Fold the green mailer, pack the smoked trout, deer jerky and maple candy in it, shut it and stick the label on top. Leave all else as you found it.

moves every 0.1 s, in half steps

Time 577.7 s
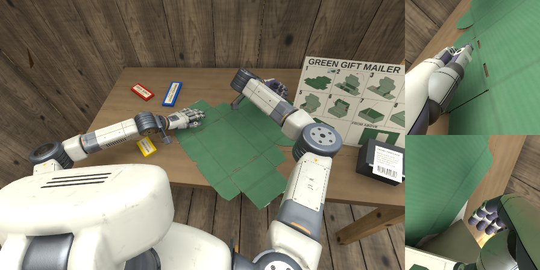C553 R560659406583545466513542590057t515511624i521583626m504583625r488583621l472585609e557624330 L461685397519597515424524440029t555396574i526357597m505347602r483355597l460377585e358640341

hold
hold
hold
hold
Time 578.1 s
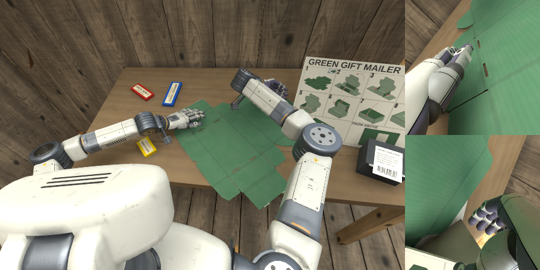C553 R560659406583545466513542590057t515511624i521583626m504583625r488583621l472585609e557624330 L461685397519597515424524440029t555396574i526357597m505347602r483355597l460377586e358640341

Ll500500499
hold
hold
hold
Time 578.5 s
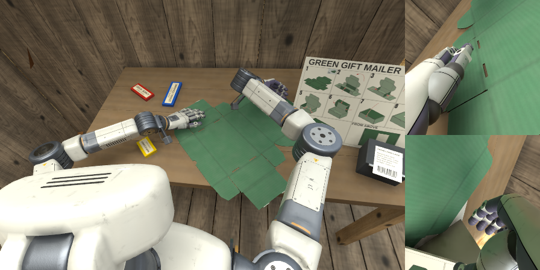C553 R560659406583545466513542590057t515511624i521583626m504583625r488583621l472585609e557624330 L461685397519597515424524440029t555396574i526357597m505347602r483355597l460378585e358640341

hold
hold
Ll500500501
hold
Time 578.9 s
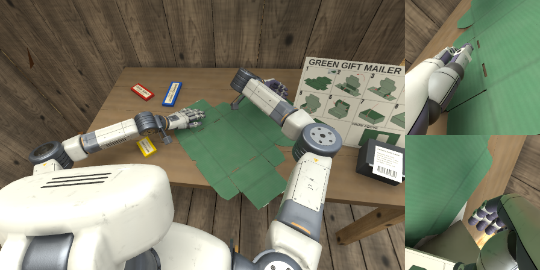C553 R560659406583545466513542590057t515511624i521583626m504583625r488583621l472585609e557624330 L461685397519597515424524440029t555396574i526357597m505347602r483355597l460377585e358640341

hold
hold
hold
hold
hold
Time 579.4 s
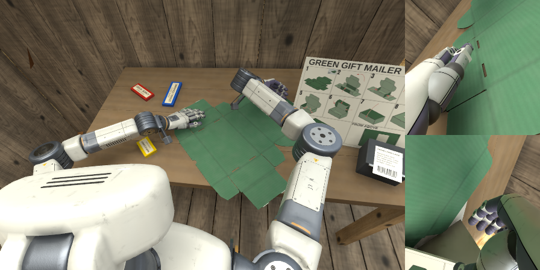C553 R560659406583545466513542590057t515511624i521583626m504583625r488583621l472585609e557624330 L461685397519597515424524440029t555396574i526357597m505347602r483355597l460377586e358640341

Ll500500499
hold
hold
hold
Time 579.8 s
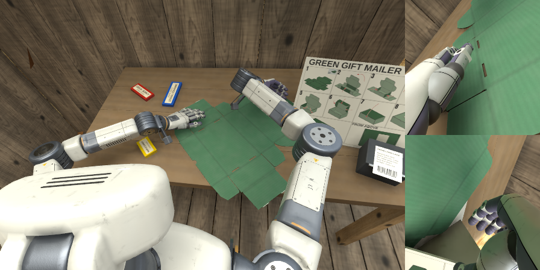C553 R560659406583545466513542590057t515511624i521583626m504583625r488583621l472585609e557624330 L461685397519597515424524440029t555396574i526357597m505347602r483355597l460378585e358640341

hold
hold
hold
hold
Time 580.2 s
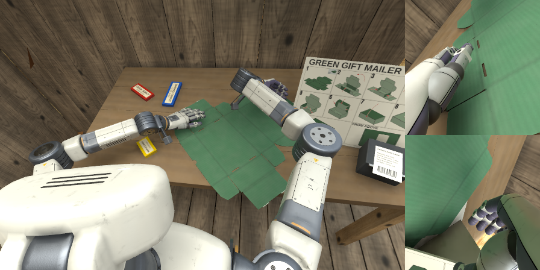C553 R560659406583545466513542590057t515511624i521583626m504583625r488583621l472585609e557624330 L461685397519597515424524440029t555396574i526357597m505347602r483355597l460377585e358640341

hold
hold
hold
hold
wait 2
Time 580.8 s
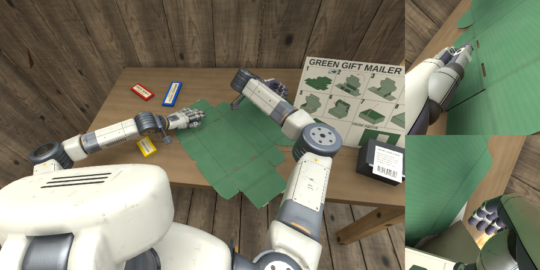C553 R560659406583545466513542590057t515511624i521583626m504583625r488583621l472585609e557624330 L461685397519597515424524440029t555396574i526357597m505347602r483355597l460377585e358640341

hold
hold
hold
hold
